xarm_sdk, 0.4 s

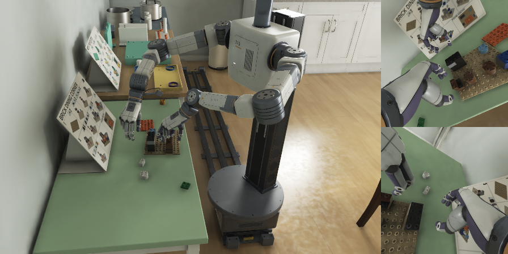R 650 -79 92, -1 0 -100, 78 62 0, 53, tips 15 13 124, 24 81 125, 6 81 125, -10 40 66, -22 39 59. L 531 33 90, 0 -1 -100, -89 45 -1, 54, tips 15 -12 124, 23 -81 126, 7 -81 125, -10 -40 66, -22 -39 59. Base. Camera 1144 1086 918, -47 -70 -53, -84 55 3
right.set_servo_cartesian([649.8, -78.7, 92.3, -179.7, -0.3, 128.5])
right.set_gripper_position(467)
right.move_thumb(15.2, 12.9, 124.2)
right.move_index(24.0, 80.7, 125.2)
right.move_middle(6.5, 80.6, 124.8)
right.move_ring(-9.8, 40.2, 65.8)
right.move_little(-21.6, 39.0, 59.4)
left.set_servo_cartesian([530.7, 33.0, 89.7, -179.7, -0.2, -117.0])
left.set_gripper_position(475)
left.move_thumb(15.0, -12.4, 124.3)
left.move_index(23.5, -80.9, 125.7)
left.move_middle(6.7, -81.1, 125.2)
left.move_ring(-9.6, -40.0, 66.1)
left.move_little(-21.5, -38.9, 59.3)
base.move(0.0, 0.0, 0.0)

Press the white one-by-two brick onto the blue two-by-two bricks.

right.set_servo_cartesian([668.6, 13.3, 62.7, -180.1, -0.2, 134.2])
right.set_gripper_position(466)
right.move_thumb(15.2, 12.6, 124.2)
right.move_index(23.9, 80.2, 125.2)
right.move_middle(6.5, 81.2, 124.7)
right.move_ring(-9.9, 40.2, 65.7)
right.move_little(-21.4, 39.1, 59.2)
left.set_servo_cartesian([578.2, 127.2, 103.3, -179.8, -0.1, -117.1])
left.set_gripper_position(477)
left.move_thumb(15.1, -11.9, 124.4)
left.move_middle(6.6, -81.0, 125.8)
left.move_ring(-9.7, -40.0, 66.2)
left.move_little(-21.4, -39.3, 59.2)
